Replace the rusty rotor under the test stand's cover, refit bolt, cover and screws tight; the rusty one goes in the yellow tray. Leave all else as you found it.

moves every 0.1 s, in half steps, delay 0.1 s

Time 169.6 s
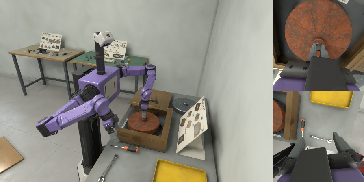C528 R478672437537593503508500400094e384661439 L521713536500600500507500600016e535645618

L499500499500348500500e493452493
L499500499500348500500
L499500499500348500500e491454490
L499500499500348500500
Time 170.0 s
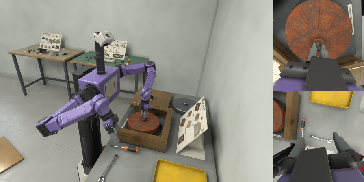C528 R478672437537593502508499400094e384661439 L521713536500600500431500573016e534637616

L499500499500348500500e486452485
L499500499500348500500
L499500499500348500500e481448482
L499500499500348500500
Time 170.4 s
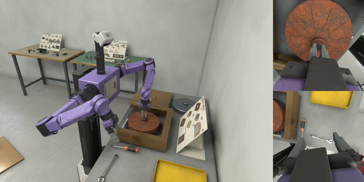C528 R478672437537593502508499400094e384661439 L521713536500600500401500488016e531627613

L499500499500348500500e477448481
L500500497500348500500
L500500497500348500500e471446475
L500500497500348500500
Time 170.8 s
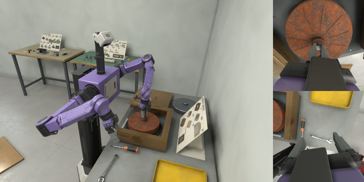C528 R478672437537593502508499400094e384661439 L521713536500600500441500419016e527618610

L500500497500348500500e464446470
L499500499500348500500
L499500499500348500500e455446465
L499500499500348500500
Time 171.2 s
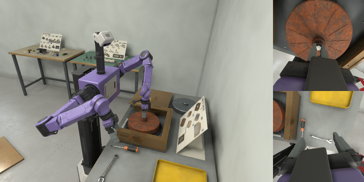C528 R478672437537593502508499400094e384661439 L521713536500600500520500402016e520609604

L499500499500358500500e452454463
L499500499500376500500e445454458
L499500499500406500500
hold
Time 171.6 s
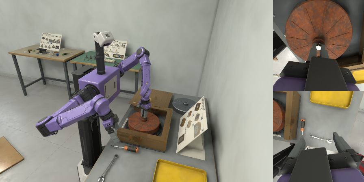C528 R478672437537593502508499400094e384661439 L521713536500600500575500434016e515604600

L500500500500472500516
hold
hold
hold
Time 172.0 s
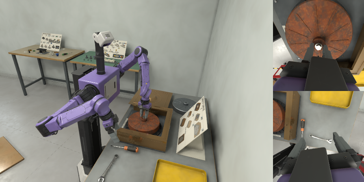C528 R478672437537593503508500400094e384661439 L521713536500600500586500448032e511601597

L500500500500516500500
L500500500500542500500
L500500500500576500500
L500500500500610500500
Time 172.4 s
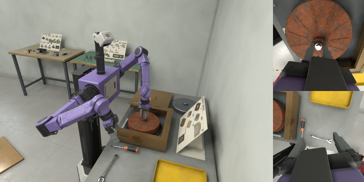C528 R478672437537593503508500400094e384661439 L521713536500600500575500434032e512602598

L500500500500632500500e548542537
L501500501500644500500
L501500501499648499500e552554542
L501500501499650499500
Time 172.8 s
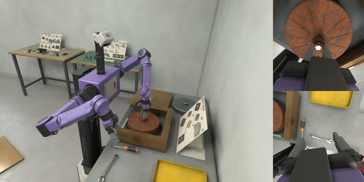C528 R478672437537593503508500400094e384661439 L521713536500600500521500402032e518607602

L500500500500652500500e547560536
L500500500501652499500
L501500499500652500500e538562530
L503500500500652500500
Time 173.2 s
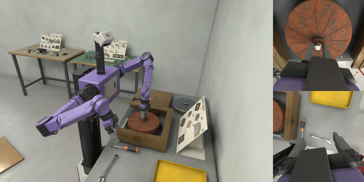C528 R478672437537593503508500400094e384661439 L521713536500600500442500419032e525615608

L501500501500652500500e530560527
L501500501500650500500
L500500500500650500500e523560519
L500500500500650500500
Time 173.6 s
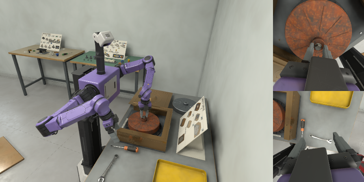C528 R478672437537593503508500400094e384661439 L521712536500600500401500487032e530624612

L500500500500652500500e518556516
L501500501499652499500
L501502501499652499500e514554515
L500502500499652499500
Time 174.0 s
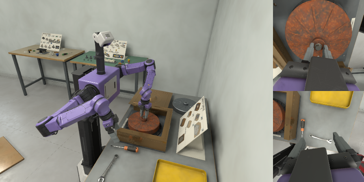C528 R478672437537593503508500400094e384661439 L521712536500600500423500564032e533633615

L500500500501652499500e511556512
L500500500501652499500
L500500500501652499500
L500500500500652500500e505550509
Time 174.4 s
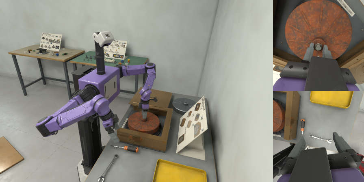C528 R478672437537593503508500400094e384661439 L521712536500600500496500600032e534641617

L500500500500652500500
L501502501500650500500e504554507
L501502501500650500500
L500500500500652500500e500550506
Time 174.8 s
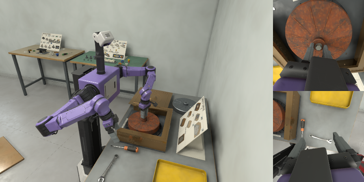C528 R478672437537593502508500400094e384660439 L521713536500600500570500571032e535649618

L500500500500652500500
L500500500500652500500e497550503
L499500501500642500500
L499500501500624500500
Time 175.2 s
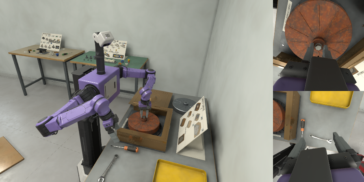C528 R478672437537593503508500400094e384661439 L521713536500600500600500496032e535656618

L500500500500592500500
L500500500500556500500
hold
hold
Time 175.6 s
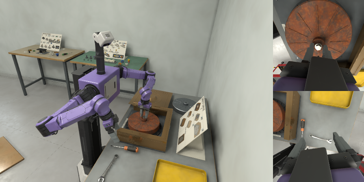C528 R478672437537593503508500400094e384661439 L521712536500600500587500450032e534660619

hold
hold
hold
L500500500500500500468
hold
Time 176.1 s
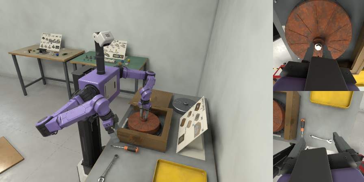C528 R478672437537593503508500400094e384661439 L521713536500600500585500448032e534661619

hold
hold
L500500500500486500500e500502500
L500500500500460500500
L500500500500424500500e503482503
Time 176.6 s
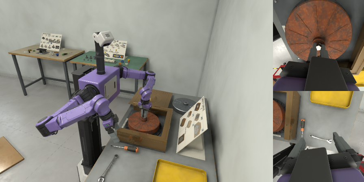C528 R478672437537593503508500400094e384661439 L521713536500600500586500449016e534661619

L500500500500390500500
L500500500500368500500e503462497
L500500500500356500500
L500500500500350500500e501458499
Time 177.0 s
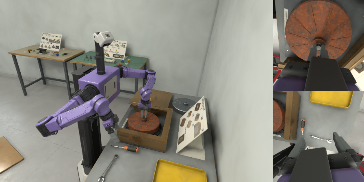C528 R478672437537593503508500400094e384661439 L521712536500600500600500496016e535656618

L500500500500348500500
L500500500500348500500e499456493
L500500500500348500500
L500500500500348500500e497456497
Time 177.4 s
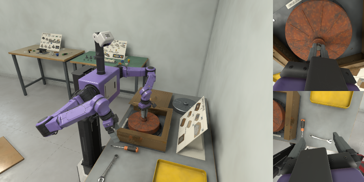C528 R478672437537593502508499400094e384661439 L521712536500600500571500570016e535649618

L500500500500348500500
L499500499500348500500e495454494
L499500499500348500500
L499500499500348500500e492454491
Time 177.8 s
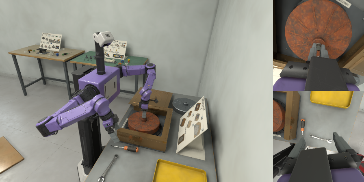C528 R478672437537593503508500400094e384661439 L521712536500600500496500600016e534642617

L499500499500348500500
L499500499500348500500e489452488
L499500499500348500500
L499500499500348500500e485450487
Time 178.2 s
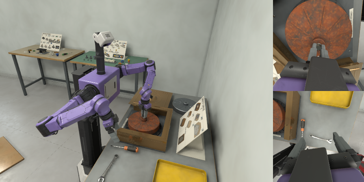C528 R478672437537593502508499400094e384661439 L521712536500600501418500557016e532632615

L499500499500348500500
L499500499500348500500e479448484
L499500499500348500500
L499500499500348500500e474446478
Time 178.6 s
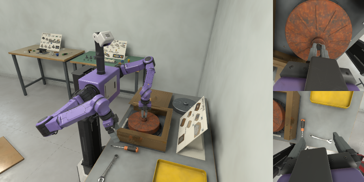C528 R478672437537593502508499400094e384661439 L521712536500600501401500488016e530625613

L499500499500348500500
L499500499500348500500e469446475
L499500499500348500500
L499500499500348500500e460446469
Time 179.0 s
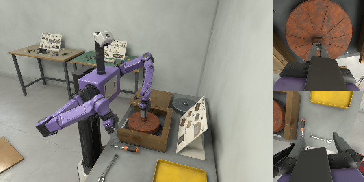C528 R478672437537593502508499400094e384661439 L521712536500600500442500419016e526616609

L499500499500348500500
L499500499500348500500e452448463
L499500499500348500500
L499500499500358500500e449456460
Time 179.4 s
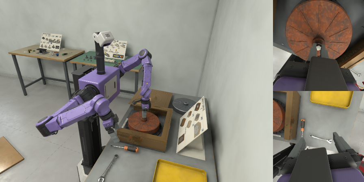C528 R478672437537593502508499400094e384661439 L521712536500600500520500402016e519608603

L499500499500376500500e444456457
L499500499500408500500
L499500499500444500500e462476470
L499500499500474500516
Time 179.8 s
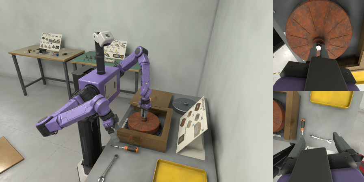C528 R478672437537593502508499400094e384661439 L521712536500600500579500438016e511601597

hold
hold
hold
L501500501500514500500
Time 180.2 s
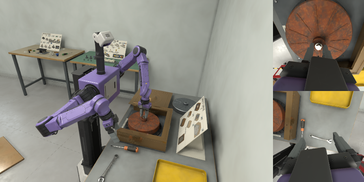C528 R478672437537593503508500400094e384661439 L521712536500600500585500448032e508599595

L501500501500542500500
L500500500500576500500e533520524
L500500500500610500500
L500500500500632500500e555542542
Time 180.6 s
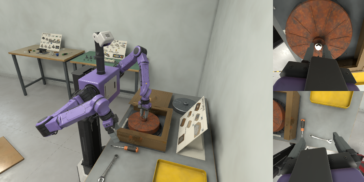C528 R478672437537593503508500400094e384661439 L521712536500600500575500434032e510600596

L501500501500644500500
L501500501500648500500e556554543
L501500501499650499500
L500500500500650500500e549558539
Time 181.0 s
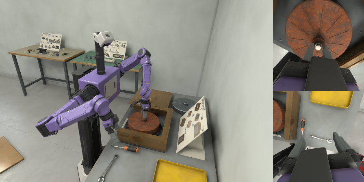C528 R478672437537593503508500400094e384661439 L521712536500600500510500401032e518607603

L500500500500650500500
L500500500500652500500e540562531
L503500500500652500500
L503500500499652499500e531560525
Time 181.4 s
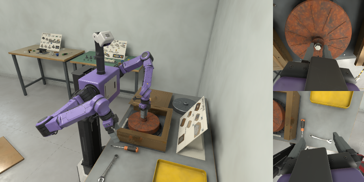C528 R478672437537593503508500400094e384661439 L521712536500600500427500432032e527618610

L503500500499650499500e529558525
L500500500500650500500
L500500500501652499500e522558515
L500500500501652499500
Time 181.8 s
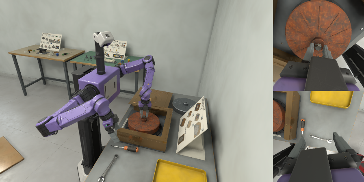C528 R478672437537593503508500400094e384661439 L521712536500600500400500498032e530625613

L500500500500652500500e518558516
L501500501500652500500
L501500501500652500500e514554515
L501500501500652500500
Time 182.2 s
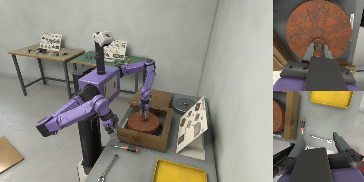C528 R478672437537593503508500400094e384661439 L521712536500600501431499572032e533634615

L500500500500650500500e509552510
L500502500500650500500
L500502500500652500500e507552510
L501500501499652499500
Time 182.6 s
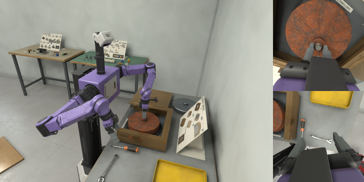C528 R478672437537593503508500400094e384661439 L521712536500600501506499600032e534641617

L501500501500652500500e504550510
L500500500500652500500
L500500500500652500500e500550503
L500500500500652500500
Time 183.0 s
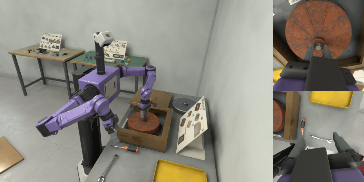C528 R478672437537593503508500400094e384661439 L521712536500600500577500563032e535649618

L500500500500652500500e498550504
L500502500500642500500
L500500500500624500500
L500500500500592500500e497530500
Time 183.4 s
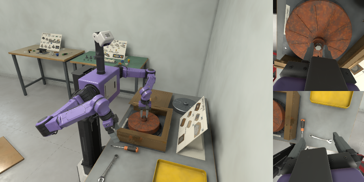C528 R478672437537593503508500400094e384661439 L521712536500600500598500478032e535658618

L500500500500556500500
hold
hold
hold
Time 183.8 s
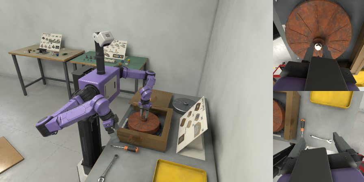C528 R478672437537593503508500400094e384661439 L521712536500600500586500449032e534660618

hold
hold
L499500501500500500468
hold
hold
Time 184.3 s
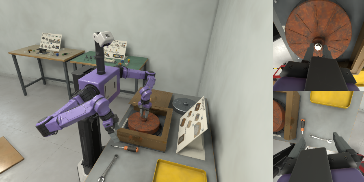C528 R478672437537593503508500400094e384661439 L521712536500600500585500448032e534660618

hold
L501500501500484500500
L501500501500458500500
L500500500500422500500e503474500
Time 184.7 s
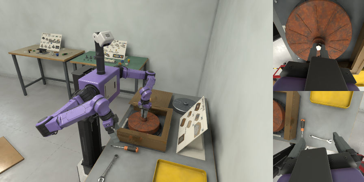C528 R478672437537593503508500400094e384661439 L521712536500600500586500449016e534660618

L500500500500390500500e503468500
L500500500500366500500
L500500500500354500500e503456500
L500500500500348500500
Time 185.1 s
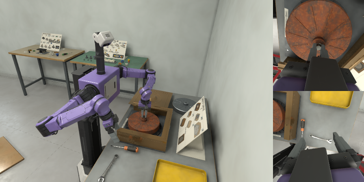C528 R478672437537593502508499400094e384661439 L521712536500600500600500507016e535653618

L500500500500348500500e500456500
L500500500500346500500
L499500501500346500500e497456497
L499500501500346500500
